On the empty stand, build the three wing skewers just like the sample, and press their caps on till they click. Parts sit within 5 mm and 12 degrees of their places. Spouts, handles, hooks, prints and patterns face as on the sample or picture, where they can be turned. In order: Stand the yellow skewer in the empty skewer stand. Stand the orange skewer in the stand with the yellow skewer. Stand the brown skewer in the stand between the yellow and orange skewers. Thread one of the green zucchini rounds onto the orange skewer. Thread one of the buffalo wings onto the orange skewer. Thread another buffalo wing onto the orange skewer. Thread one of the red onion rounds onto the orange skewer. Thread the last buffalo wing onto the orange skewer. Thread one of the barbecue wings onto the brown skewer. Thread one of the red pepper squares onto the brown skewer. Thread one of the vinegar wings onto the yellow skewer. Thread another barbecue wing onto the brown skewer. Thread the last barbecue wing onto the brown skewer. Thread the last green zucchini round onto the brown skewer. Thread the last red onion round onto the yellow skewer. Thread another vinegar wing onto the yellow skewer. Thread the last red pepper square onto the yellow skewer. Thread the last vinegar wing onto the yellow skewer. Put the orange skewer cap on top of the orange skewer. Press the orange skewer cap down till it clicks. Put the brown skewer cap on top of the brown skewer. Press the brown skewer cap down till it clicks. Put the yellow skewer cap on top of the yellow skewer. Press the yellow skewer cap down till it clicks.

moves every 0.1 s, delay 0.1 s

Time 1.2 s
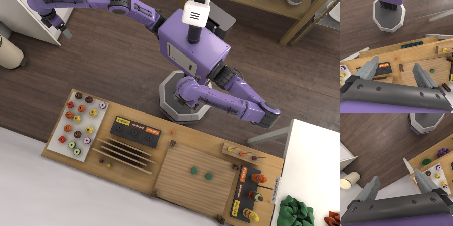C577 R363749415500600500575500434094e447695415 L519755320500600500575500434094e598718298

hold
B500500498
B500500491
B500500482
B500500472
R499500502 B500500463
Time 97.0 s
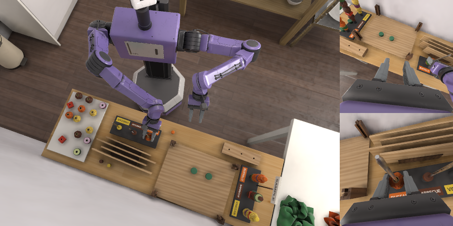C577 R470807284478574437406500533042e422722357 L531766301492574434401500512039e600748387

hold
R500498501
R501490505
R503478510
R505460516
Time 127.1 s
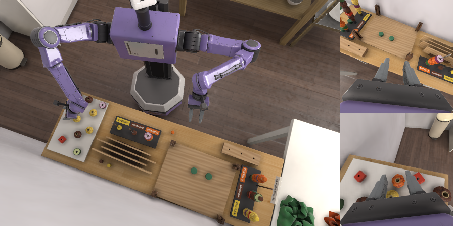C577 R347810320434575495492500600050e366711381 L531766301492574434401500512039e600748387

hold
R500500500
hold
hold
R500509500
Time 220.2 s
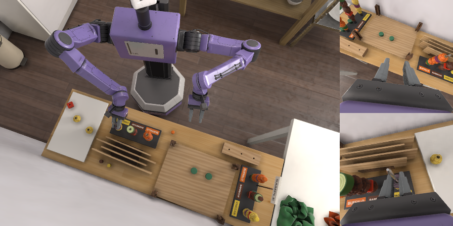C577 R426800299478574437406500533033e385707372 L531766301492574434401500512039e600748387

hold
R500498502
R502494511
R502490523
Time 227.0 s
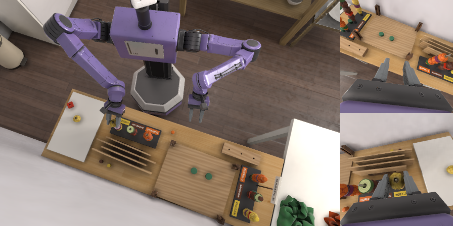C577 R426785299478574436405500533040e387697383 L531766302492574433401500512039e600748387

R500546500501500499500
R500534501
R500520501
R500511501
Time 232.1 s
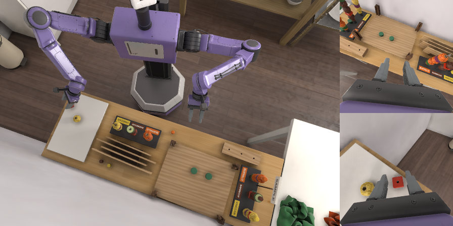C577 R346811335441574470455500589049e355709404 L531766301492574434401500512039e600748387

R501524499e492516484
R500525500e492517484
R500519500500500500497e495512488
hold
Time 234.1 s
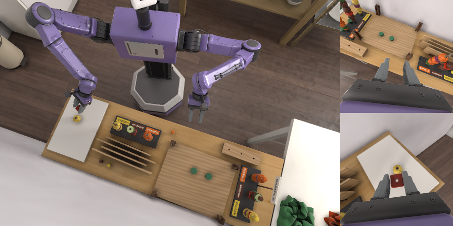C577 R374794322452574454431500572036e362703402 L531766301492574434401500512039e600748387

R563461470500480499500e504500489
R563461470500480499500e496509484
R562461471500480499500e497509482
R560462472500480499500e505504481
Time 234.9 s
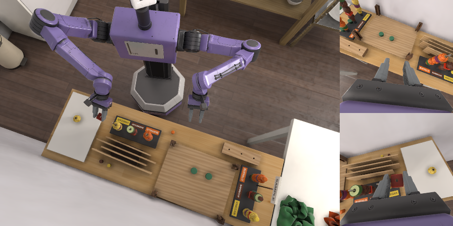C577 R413771305475574438407500538036e368701393 L531766301492574434401500512039e600748387

R540505481
R528508487500498499500
hold
hold
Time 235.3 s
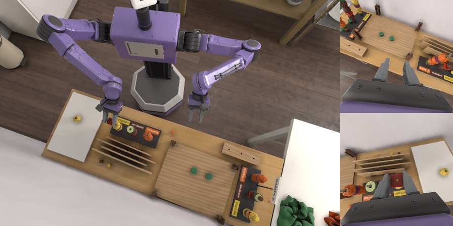C577 R425772299478575437406499533036e377700385 L531766301492574434401500512039e600748387

hold
hold
hold
hold
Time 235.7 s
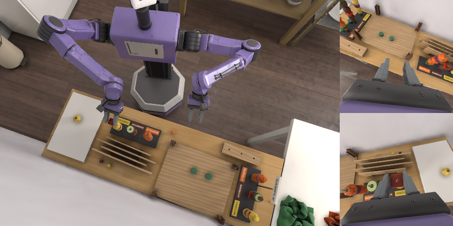C577 R426772299479575437405500532036e378700384 L531766301492574434401500512039e600748387

R500505500
R500511500
R500520500
R500528500
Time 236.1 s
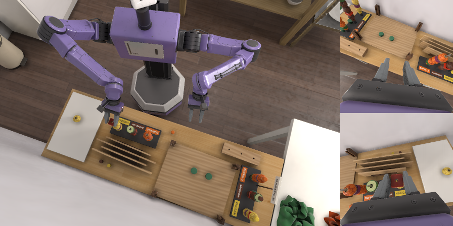C577 R426774299479575437405500532036e378700384 L531766301492574434401500512039e600748387

R500538500e505509484
R500545500e506512480
R499544500e506512480
R499535500e505510484
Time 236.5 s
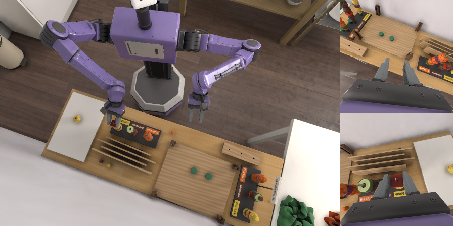C577 R426785299478574437405500533036e380702380 L531766301492574434401500512039e600748387

R500522500
hold
hold
hold
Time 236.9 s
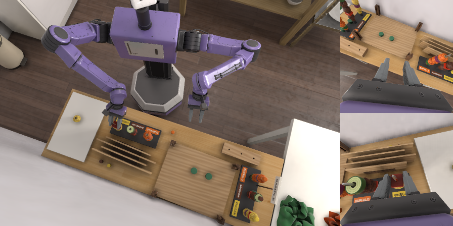C577 R426792299478574437405500532036e381705376 L531766301492574434401500512039e600748387

hold
R500500499500500500500
hold
R500500500
hold
R500500500500500500514
hold
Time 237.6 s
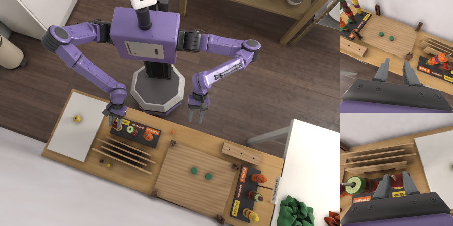C577 R426792299478574437405500532036e382705376 L531766301492574434401500512039e600748387

hold
hold
R500499501
R501491504
R502480510
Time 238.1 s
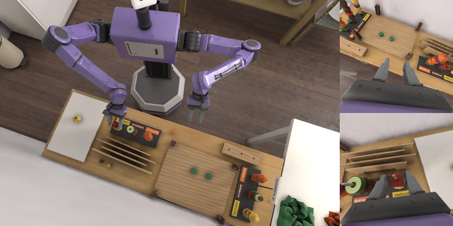C577 R426792299478574437405500532050e382705376 L531766301492574434401500512039e600748387

R502464517
R499451524e485484535
R484458525
R464476523
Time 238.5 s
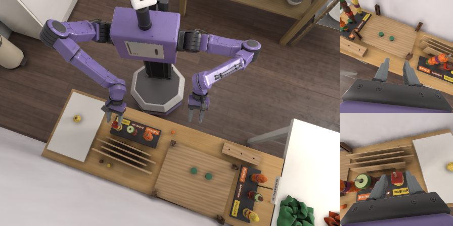C577 R426783303478574436405500532050e380701382 L531766301492574434401500512039e600748387

R446501516
R437519510e447525526
R435530506e448533522
R435534505e449539522
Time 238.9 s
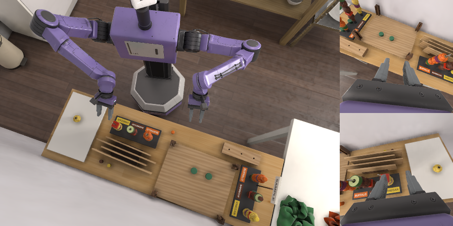C577 R413779309478574436405500532050e366703393 L531766301492574434401500512039e600748387

R436535504e453543525
R436535504
R435536504
R435535504500500500500e458566537
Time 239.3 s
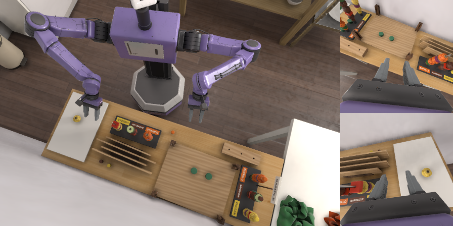C577 R392789310479574437405500532050e350716401 L531766301492574434401500512039e600748387

R436536504e459587541
R438537504e466603544
R446537505e480594539
R457535505
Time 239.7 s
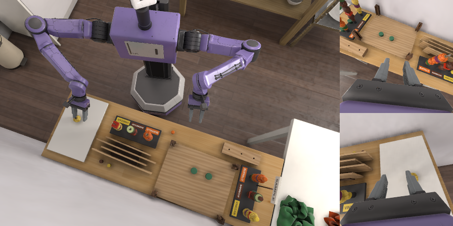C577 R372800311480574436405501531050e337741413 L531766301492574434401500512039e600748387

R473525504
R487514503
hold
hold
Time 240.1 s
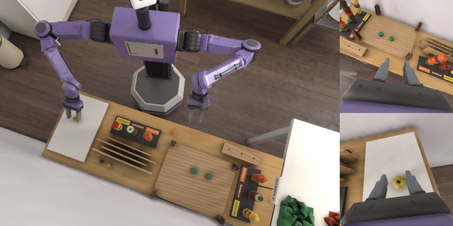C577 R361810312479574436405500532050e335759421 L531766301492574434401500512039e600748387

hold
hold
R500509500
R500518500
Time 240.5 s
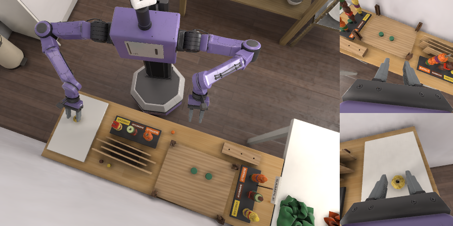C577 R361810312479574436405500532050e335760422 L531766301492574434401500512039e600748387

R499525500
R499525500
R500519501
hold
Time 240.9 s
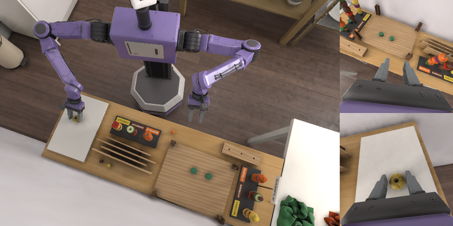C577 R361817312479574437405500532050e335757420 L531766301492574434401500512039e600748387

hold
R500501500500500500497
R500500500500500500496
hold
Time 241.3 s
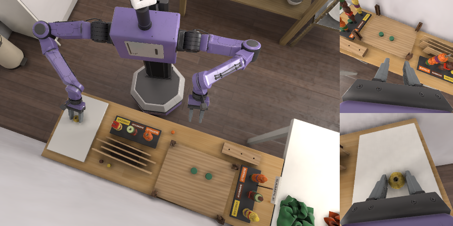C577 R361819312479574436405500532046e335756419 L531766301492574434401500512039e600748387

R500500500500500500497
hold
R500500500500500500497
hold
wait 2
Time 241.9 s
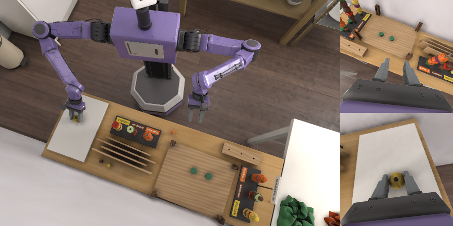C577 R361819312479574436405500532042e335756419 L531766301492574434401500512039e600748387

hold
R502485499500500500495
R507471498
R521456495500500500495e500482492
R536450493500500500505e504457476
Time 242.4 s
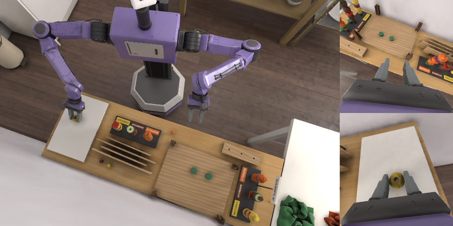C577 R362814312479574436405500532041e335756420 L531766301492574434401500512039e600748387

R549449490e511438461
R557451488500500500505
R560452487
R561454487
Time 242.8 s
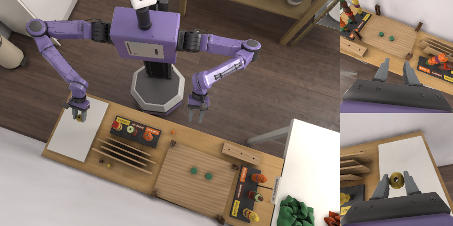C577 R376798309478574437405500533040e337741410 L531766301492574434401500512039e600748387

R561453488
R561454488e541447466
R560453488e543453471
R560454487e545459473
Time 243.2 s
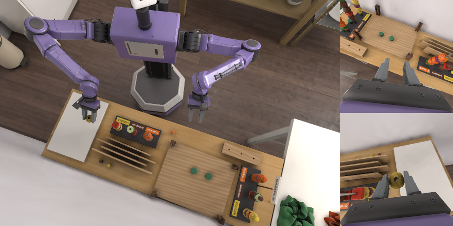C577 R395783305478574437406500533040e349720398 L531766301492574434401500512039e600748387

R562459486500500500500e548463473
R564468487e551468472
R559484488e548477472
R550498490
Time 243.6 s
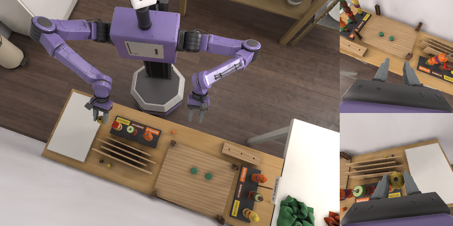C577 R415771301478574437406500533040e364707389 L531766301492574434401500512039e600748387

R532505493
hold
hold
hold
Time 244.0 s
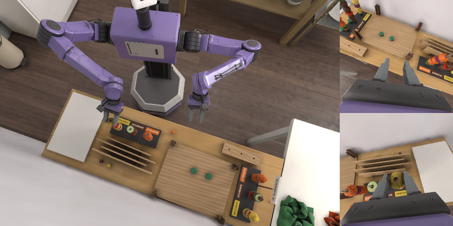C577 R426772299478574437406500533040e375704382 L531766301492574434401500512039e600748387

hold
hold
R500505501
R500511501
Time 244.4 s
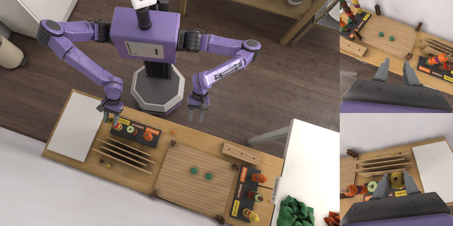C577 R426772299478574437406500533040e375704382 L531766301492574434401500512039e600748387

R500518501
R500524501
R500531500e502508487
R500536501
